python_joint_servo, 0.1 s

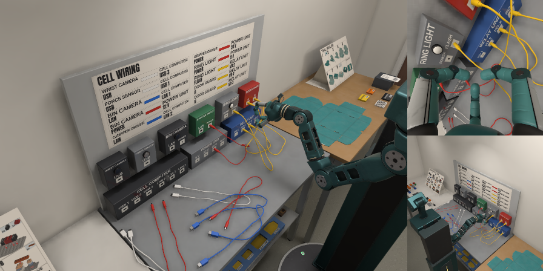R joints 109 30 107 24 -51 163, -51 -603 202, 0 -74 -67, 0 67 -74, 23, tips 0 -20 136, 17 10 137, -17 10 137. Torso joints 584. Base. Camera 962 9 976, -57 -55 -61, -70 72 1
arm.servo_j([1.896, 0.521, 1.859, 0.419, -0.896, 2.854])
arm.gripper.move(0.023)
arm.move_thumb(0.000, -0.020, 0.136)
arm.move_index(0.017, 0.010, 0.137)
arm.move_middle(-0.017, 0.010, 0.137)
torso.move(0.584)
base.move(0.000, 0.000, 0.000)

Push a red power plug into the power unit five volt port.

arm.servo_j([1.912, 0.479, 1.935, 0.428, -0.938, 2.860])
arm.move_thumb(0.000, -0.020, 0.137)
